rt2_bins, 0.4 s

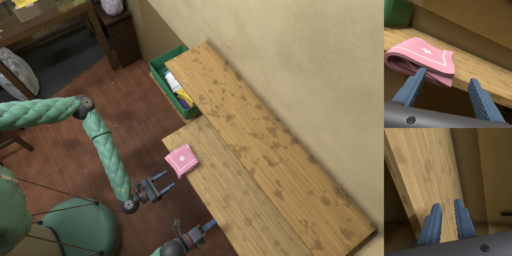R 727 -470 865, 95 4 -31, 31 1 95, 20. L 677 -191 805, 100 0 -1, 1 -98 18, 65. Base. Camera 595 -554 2079, 23 37 -90, 84 -55 -2

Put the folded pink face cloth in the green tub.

0 128 128 128 128 128 128 208 129 140 122 23 127 128 81 128 128 128
